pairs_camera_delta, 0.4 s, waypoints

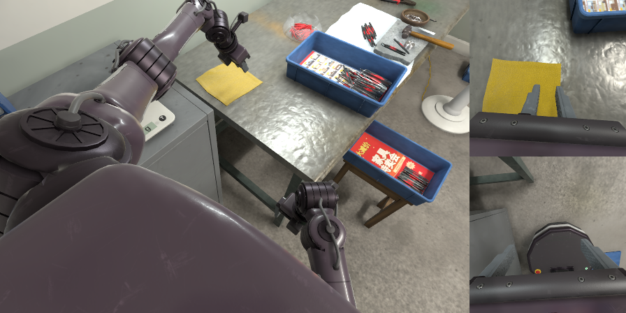R 167 196 706, 0 53 85, 72 59 -36, 110. L 25 -316 894, 36 19 91, 66 64 -39, 26. Camera 1417, 0 -53 -85

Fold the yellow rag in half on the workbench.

R: position x=+0 y=+7 z=+12 | L: position x=+0 y=+6 z=+12
